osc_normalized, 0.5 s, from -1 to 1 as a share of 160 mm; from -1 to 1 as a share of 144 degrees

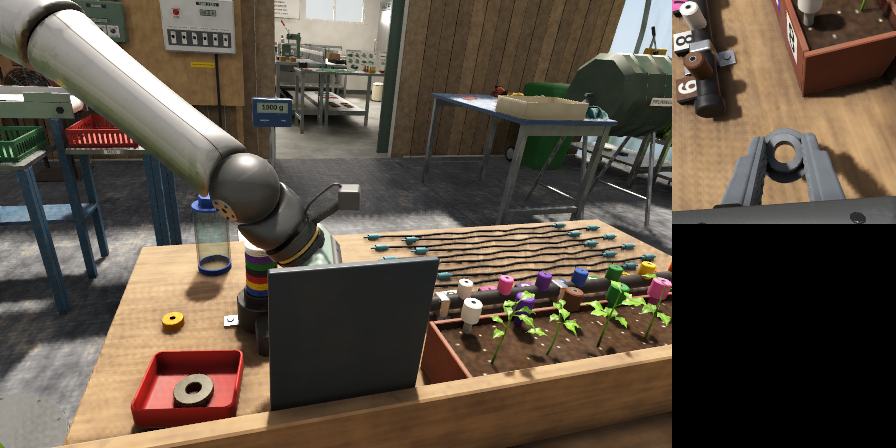R 792 -346 76, 65 -12 -75, -18 -98 1, 27. Camera 638 -741 397, 24 87 -42, 97 -24 6

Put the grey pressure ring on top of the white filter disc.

[-0.349, 0.292, 0.549, 0.002, -0.001, -0.017, 0.62]
